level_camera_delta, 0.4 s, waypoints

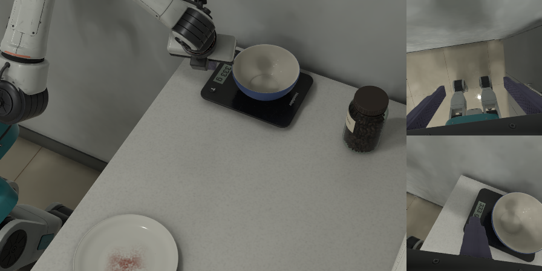R -11 1069 1014, 11 87 49, 98 0 -22, 0. L -399 982 1211, 0 100 0, 89 0 -46, 128. Camera 1177, -2 79 61, 100 3 0

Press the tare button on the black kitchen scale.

R503561507500500500500 L500500500
